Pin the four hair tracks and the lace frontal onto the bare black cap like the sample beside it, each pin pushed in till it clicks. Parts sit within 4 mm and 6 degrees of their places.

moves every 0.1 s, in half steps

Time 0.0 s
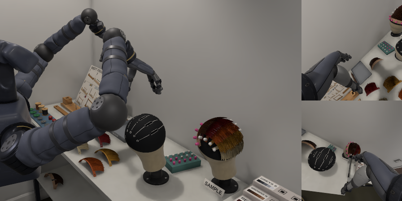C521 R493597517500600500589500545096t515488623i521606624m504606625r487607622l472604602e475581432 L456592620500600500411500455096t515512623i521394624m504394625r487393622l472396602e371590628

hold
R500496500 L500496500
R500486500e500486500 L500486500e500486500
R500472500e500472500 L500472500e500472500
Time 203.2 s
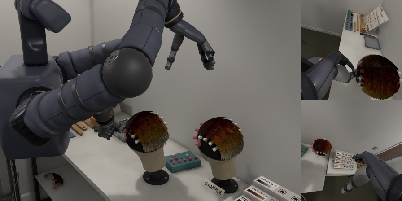C521 R528559472500600500598500521096t515488623i521606624m504606625r487607622l472604602e490544394 L473644531563563545575464445000t516464624i516442626m507455563r489457556l478458551e484563553

L506504506
L506504506t500487496i503515494
L506504506
L506504506
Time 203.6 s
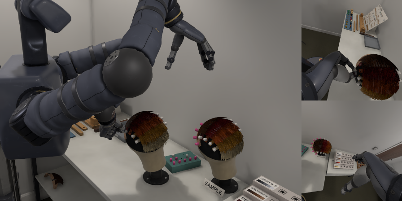C521 R528559472500600500598500521096t515488623i521606624m504606625r487607622l472604602e490544394 L474645533563563545575464445000t515464624i516443625m507455563r489457556l478458551e484564555

L506504506
L504502506
hold
hold
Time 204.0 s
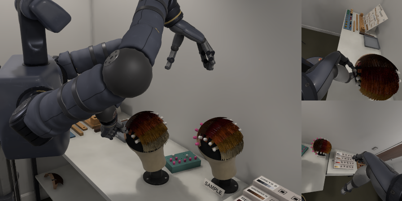C521 R528559472500600500598500521096t515488623i521606624m504606625r487607622l472604602e490544394 L475645534563563545575464445000t515465624i517443625m507455563r489457556l478458551e483564556

L500500500
hold
L504502501t503478491i503520491
L509504505t504473488i504526487
L513506511t504472488
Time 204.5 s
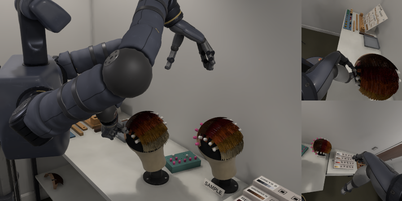C521 R528559472500600500598500521096t515488623i521606624m504606625r487607622l472604602e490544394 L476645534563563545575464445000t515464624i516443625m507455563r489457556l478458551e483564556

L515506512
L516508514
L516508514
L519510513
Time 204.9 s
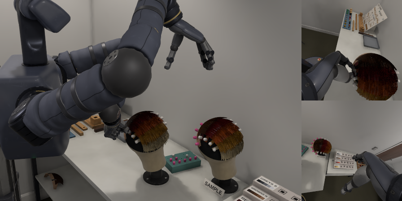C521 R527559472500600500598500521096t515488623i521606624m504606625r487607622l472604602e490544394 L478646536563563545576464445000t514464624i517443625m507455563r489457556l478458551e483564559

L518510515
L517508512
L514506509
hold
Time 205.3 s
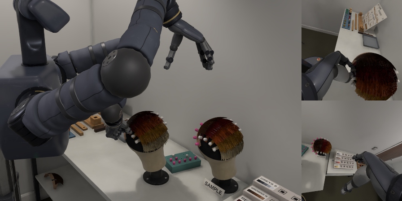C521 R527559471500600500598500521096t515488623i521606624m504606625r487607622l472604602e490544394 L479647538563563545576464445000t514463624i517443625m507455563r489457556l478458551e483564560

hold
hold
Lt506474488
hold
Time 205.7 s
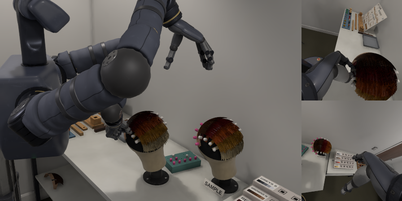C521 R527559471500600500598500521096t515488623i521606624m504606625r487607622l472604602e490544394 L479647538563563545576464445000t514463624i517443625m507455563r489457556l478458551e483564560

hold
hold
hold
hold
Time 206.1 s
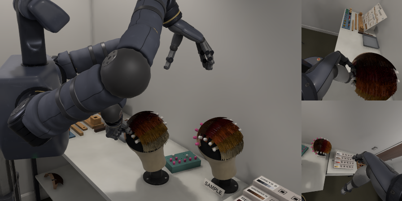C521 R527559471500600500598500521096t515488623i521606624m504606625r487607622l472604602e490544394 L480647538563563545576464445000t514463623i517443625m507455563r489457556l478458551e483564560

hold
L505504504t503487496i502514495
L500500500t499500500i500501500
L500500500t500501500i500499500
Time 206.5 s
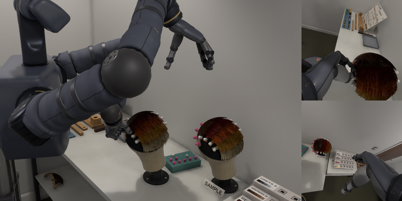C521 R527559472500600500598500521096t515488623i521606624m504606625r487607622l472604602e490544394 L479647537563563545575464445000t514464624i517442626m507455563r489457556l478458551e483564560

L499500497t500502500i500497500
L492496493t500502499
L484490486
L478482477494494498500t500501500m500500501
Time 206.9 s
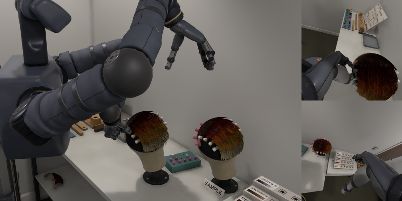C521 R528559472500600500598500521096t515488623i521606624m504606625r487607622l472604602e490544394 L478647536563563545575464445004t514466623i517439626m507455563r489457556l478458551e483564558

L480476472486488497500t500501501i499499500m500500502r500501502l500500503
L494468476481482495500t501501501m500501507r500502506l501502505
L510460484476476496500t501501501m500501505r500501504l500501503e476468542
L525456494472474494500m500502505r500502506l501502505
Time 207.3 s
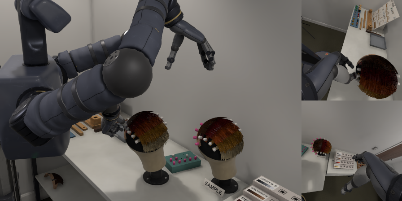C521 R528559472500600500598500521096t515488623i521606624m504606625r487607622l472604602e490544394 L476641531560566544579457457005t514468624i516438626m507456567r490458560l478460555e480560563

L535456502472474494500m499501504r500501505
L542458507474474495500
L549460511475474493500m500500502l500500502
L553462517473474492500m500499502r500500501
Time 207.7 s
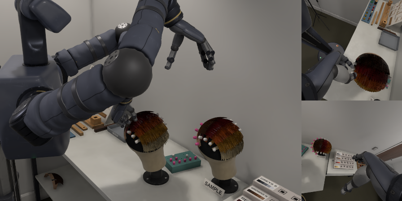C521 R528559472500600500598500521096t515488623i521606624m504606625r487607622l472604602e490544394 L485631532554574541584447487005t515468625i516438626m506458572r490460565l478461559e473556577

L554464521473474492500
L554468526475476493500l501500500e463502555
L556470528475476493500e465506549
L557474531472474494500m500500501e467510545
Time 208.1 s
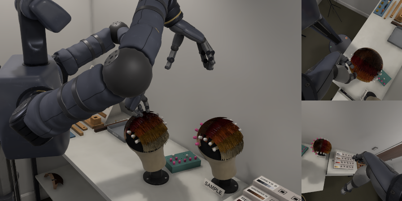C521 R528559472500600500598500521096t515488623i521606624m504606625r487607622l472604602e490544394 L495625536550578536581443511006t515468625i516438626m506457574r490460566l479461560e465557590

L555478535472474494500
L554482539475474493500
L553488540475476493500
L553494542473476492500
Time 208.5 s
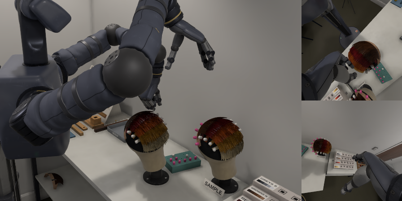C521 R528559472500600500598500521096t515488623i521606624m504606625r487607622l472604602e490544394 L509620544547584528573445541006t515468625i516438626m506457574r490460566l479461559e459561599

L550498545473474492500
L546504549475474493500e472524530
L543510552475474493500e473524528
L541518553474474495500e473530528
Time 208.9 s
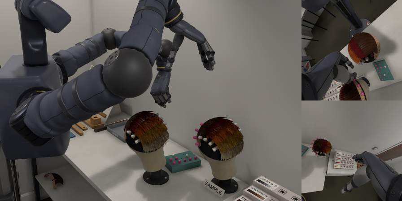C521 R528559472500600500598500521096t515488623i521606624m504606625r487607622l472604602e490544394 L519621554546586521560453564006t515468625i516438626m506457574r490460566l479461559e453567605

L540528555472476494500
L535538557473476492500
L530548560475474493500
L525560560475474493500
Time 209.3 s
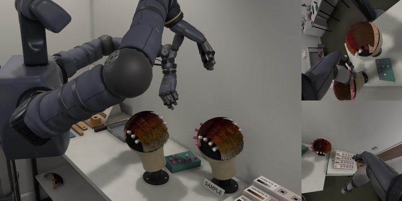C521 R528559472500600500598500521096t515488623i521606624m504606625r487607622l472604602e490544394 L526627564546588513547464581006t515468625i516438626m506457574r490460566l479461559e448576611

L521572561473474492500
L515584559475476493500e474548518
L511594553477478494500e478546513
L507598545481480495500
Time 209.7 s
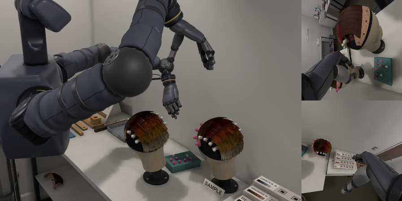C521 R528559472500600500598500521096t515488623i521606624m504606625r487607622l472604602e490544394 L531646578549587504527481594006t515468625i516438626m506457574r490460566l479461559e442587615

L503602539482482496500
L501602532485486495500
L497604526487488495500e495554496
L497604520489488496500e501552492
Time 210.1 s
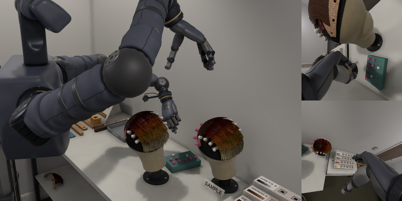C521 R528559472500600500598500521096t515488623i521606624m504606625r487607622l472604602e490544394 L531669586551586499516492598006t515468625i516438626m506457574r490460566l479461559e440599615

L498604516489488496500e505556487
L499592510491490497500e508554484
L498578506494494498500
L499556502496496499500
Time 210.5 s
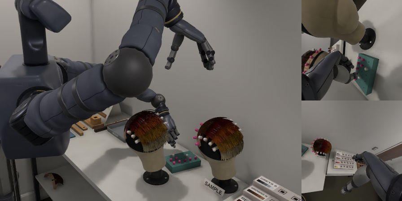C521 R528559472500600500598500521096t515488623i521606624m504606625r487607622l472604602e490544394 L531687588552585497509498600006t515468625i516438626m506457574r490460566l479461559e442610612

L498540499
L498518499498498499500
L498506499
hold
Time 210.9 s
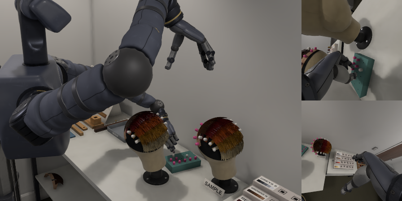C521 R528559472500600500598500521096t515488623i521606624m504606625r487607622l472604602e490544394 L531694588553585496507500600006t515468625i516438626m506457574r490460566l479461559e442614610

hold
hold
L500508500
L500518500e503520492
L500526500e502528488
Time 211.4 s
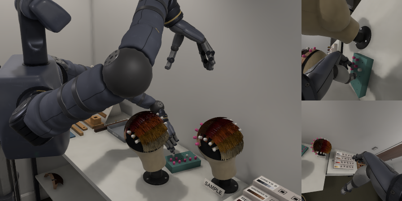C521 R528559472500600500598500521096t515488623i521606624m504606625r487607622l472604602e490544394 L531696588553585496507500600006t515468625i516438626m506457574r490460566l479461559e442616609

L501528503e505526487
L500524500
L498518499502500501500
hold
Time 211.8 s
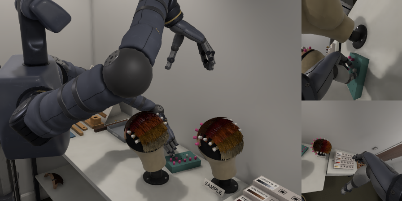C521 R528559472500600500598500521096t515488623i521606624m504606625r487607622l472604602e490544394 L531701588553585496507500600006t515468625i516438626m506457574r490460566l479461559e443620607

L501502498
Lt500495500i500505500
Lt500494500i500506500
Lt500494500i500506500
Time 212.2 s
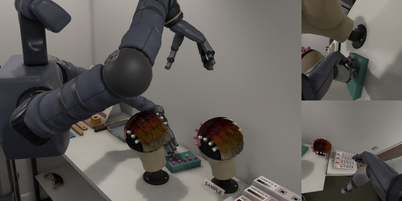C521 R528559472500600500598500521096t515488623i521606624m504606625r487607622l472604602e490544394 L531702588553585497507500600002t515465625i516441626m506457574r490460566l479461559e443620607

Lt501497499i501504499
Lt501491497i502509497m500500498r500500499l500500499
Lt502486494i503514494m500500497r500500497l500500497
L500498500t501485494i502515494m500500497l501500497
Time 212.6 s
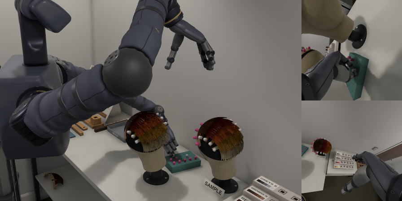C521 R528559472500600500598500521096t515488623i521606624m504606625r487607622l472604602e490544394 L531702588553585497507500600000t515464625i517442626m506457573r490460564l479461558e443620607

L500488500m500500497r500500497
L499474502i502514495m500500497r500500497l501499498
L499460502t502486495m500500497l500500498
L500450500498500499500m500500497r500500497l500500498
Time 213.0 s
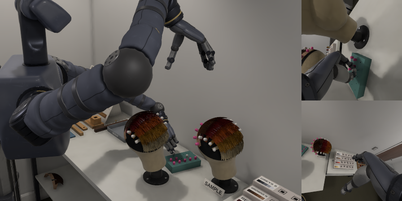C521 R528559472500600500598500521096t515488623i521606624m504606625r487607622l472604602e490544394 L531697588553585497507499600000t515464624i516443626m506456569r490460561l479460555e442618609

L500434500495500502500m500500497l500500498
L497420501489500507500m500500497r500499497l500499498e493460519
L494408500484500509500e489456519
L488398498483500511500m500500497r500499498l500499498e484458520
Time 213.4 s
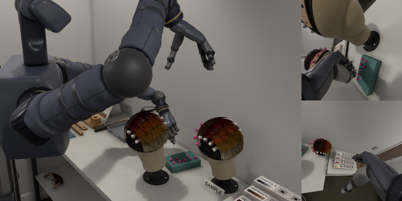C521 R528559472500600500598500521096t515488623i521606624m504606625r487607622l472604602e490544394 L530680588549586491507507600000t515464624i516443626m506456566r490459558l478460553e439610613

L481394493481498512500e478460520
L478394490479498512500e479462518
L472398488476500513500m500499499r500499499l500499499e478466515
L469400485476500515500
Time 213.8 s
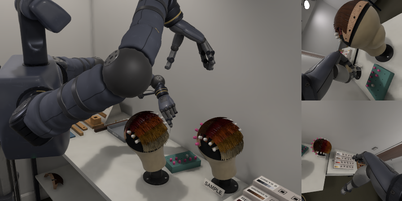C521 R528559472500600500598500521096t515488623i521606624m504606625r487607622l472604602e490544394 L525657586542588478505522597000t515464624i516443626m506456563r490459557l478459551e434601617

L467402480475498517500
L462408476473500516500
L459414472469500516500
L458424470468500518500
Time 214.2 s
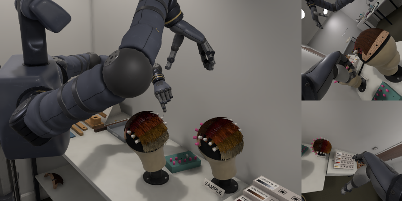C521 R528559472500600500598500521096t515488623i521606624m504606625r487607622l472604602e490544394 L518640581533587463501539592000t515464624i516443626m506455563r490458556l478458551e428597620

L461448471471500517500
L469470474476500515500e480510503
L481492482483500513500e487520500
L490502488488500509500
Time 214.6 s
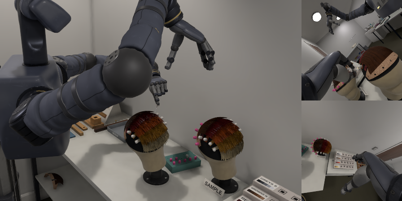C521 R528559472500600500598500521096t515488623i521606624m504606625r487607622l472604602e490544394 L509629575522581446494556582000t515464624i516443626m506455563r490458556l478458551e424599621

L496504494
hold
hold
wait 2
L500502500
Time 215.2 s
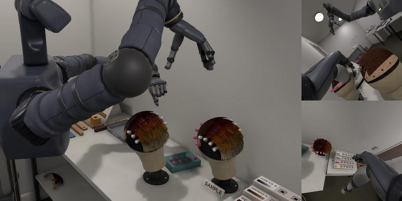C521 R528559472500600500598500521096t515488623i521606624m504606625r487607622l472604602e490544394 L509630574520580444493558581000t515464624i516443626m506455563r490458556l478458551e423599621

L499504497498500499500
L498506495
L496508494497498501500e492514499
L496508494e492514499
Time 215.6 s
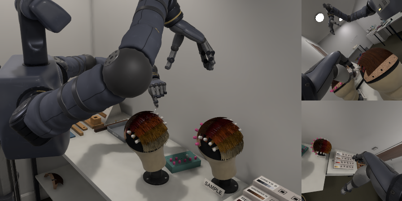C521 R528559472500600500598500521096t515488623i521606624m504606625r487607622l472604602e490544394 L508631573521580443493559580000t515464624i516443626m506455563r490458556l478458551e423601621

L496508494e496512499
L496506494e496510499
L496508494e496510499
L498508495e498508499
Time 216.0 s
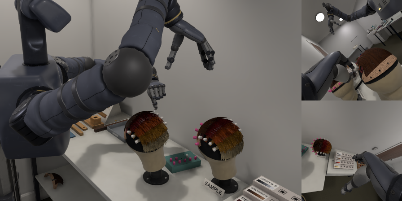C521 R528559472500600500598500521096t515488623i521606624m504606625r487607622l472604602e490544394 L507633572521579443492560580000t515464624i516443626m506455563r490458556l478458551e422603621

L499504496e498506499
hold
Lt503486496r499499500
hold
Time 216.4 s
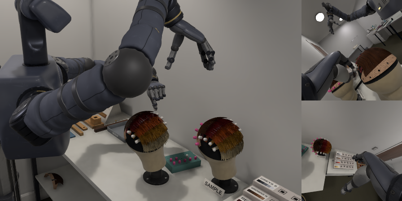C521 R528559472500600500598500521096t515488623i521606624m504606625r487607622l472604602e490544394 L507633571521579443492559580000t515464624i516443626m506455563r490458556l478458551e422604620

L498502499t503483495i503517493
L497506497t504475489i505526487l501500501
L494512494t504473488i505527486
L493516491t504472488i505528487
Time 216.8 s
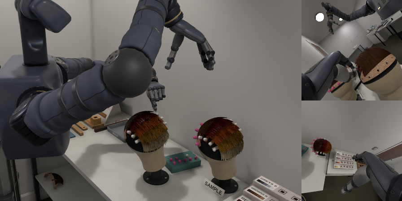C521 R528559472500600500598500521096t515488623i521606624m504606625r487607622l472604602e490544394 L507634571521579443492560580000t516464624i516443625m507455563r489457556l478458551e421604620

L493516489
L493516489
L492518487
L492520487
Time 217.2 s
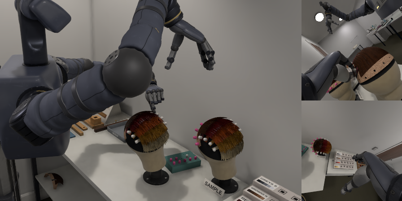C521 R528559472500600500598500521096t515488623i521606624m504606625r487607622l472604602e490544394 L505637569521579443492560580000t515463624i516443626m507455563r489457556l478458551e420605621

L493518489
L494514492
L495514490
hold
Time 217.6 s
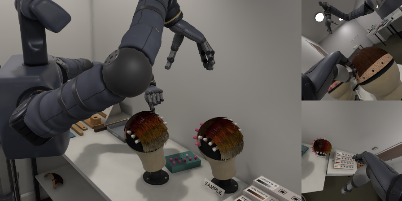C521 R528559472500600500598500521096t515488623i521606624m504606625r487607622l472604602e490544394 L505638568522579443492560580000t514463624i516442626m507455563r489457556l478458551e419605621

hold
L499506496t503486495i503515494
L501500498t501500500i500501500
L501500498t500502500i500499500
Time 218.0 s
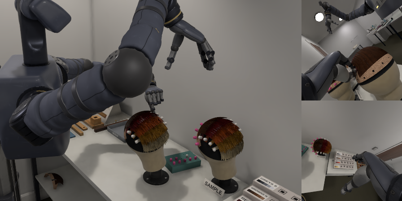C521 R528559472500600500598500521096t515488623i521606624m504606625r487607622l472604602e490544394 L505638568521579443492560580000t514464624i516442626m507455563r489457556l478458551e420605621

L503498499t500502500i500497500
L505492504t500503500i500497500
L509484512501500498500t500503500i499496500
L515480518506498496500
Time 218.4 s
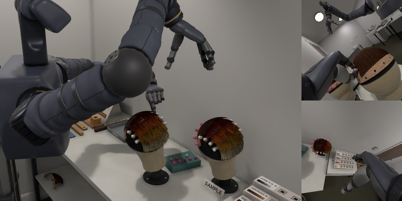C521 R528559472500600500598500521096t515488623i521606624m504606625r487607622l472604602e490544394 L506636569521579443493559580006t514467624i516438626m507455563r489457556l478458551e421605620

L524484523513496494500i499499500m500499503r500502504l500500502
L537506528522492491500t501500500m500500505r500501504l501502505
L551530531530490487500i500501499m500501508l500501503
L559552530533490486500m500501505r501502504l501503504e532502493
